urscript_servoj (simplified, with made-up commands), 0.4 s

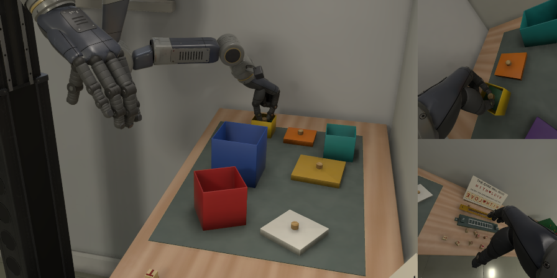R joints 59 57 -62 119 44 -98 34, 463 -240 357, 0 0 -100, 100 0 0, 96, tips 15 -12 123, 21 106 124, 4 106 125, -13 107 122, -28 104 102. L joints 22 -2 25 90 -11 -53 20, 333 501 50, 0 -1 -100, -47 -88 1, 5, tips 14 -31 125, 16 -57 126, 7 -45 64, -10 -42 57, -22 -42 52. Torso joints 750. Base. Camera 966 -708 625, -51 74 -43, 82 57 0
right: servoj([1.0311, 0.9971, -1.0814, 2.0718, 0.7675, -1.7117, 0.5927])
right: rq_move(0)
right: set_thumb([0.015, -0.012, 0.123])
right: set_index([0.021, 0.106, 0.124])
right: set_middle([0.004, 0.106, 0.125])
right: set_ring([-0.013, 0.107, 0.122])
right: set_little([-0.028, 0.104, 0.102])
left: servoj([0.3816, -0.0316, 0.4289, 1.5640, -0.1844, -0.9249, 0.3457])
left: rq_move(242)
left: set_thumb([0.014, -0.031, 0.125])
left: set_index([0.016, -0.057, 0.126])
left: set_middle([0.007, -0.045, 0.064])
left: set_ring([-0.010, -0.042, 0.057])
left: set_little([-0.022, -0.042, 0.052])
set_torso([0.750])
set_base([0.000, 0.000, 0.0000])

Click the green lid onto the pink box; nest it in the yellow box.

left: servoj([0.3714, -0.0236, 0.4145, 1.5647, -0.2516, -0.9586, 0.4706])
left: rq_move(255)
left: set_thumb([0.015, -0.040, 0.122])
left: set_index([0.017, -0.048, 0.123])
left: set_middle([0.007, -0.044, 0.065])
left: set_ring([-0.011, -0.043, 0.057])
left: set_little([-0.021, -0.041, 0.052])
